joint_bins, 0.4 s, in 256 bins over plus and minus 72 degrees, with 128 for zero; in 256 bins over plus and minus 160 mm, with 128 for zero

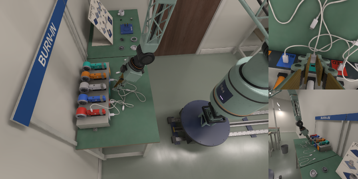R joints 9 48 121 -15 -22 5, 843 -97 76, 53 1 -85, -2 100 0, 15. Torso joints 193. Base. Camera 762 434 892, -4 -52 -85, -100 8 -1

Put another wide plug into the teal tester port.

127 129 126 131 130 127 0 128 128 128 128
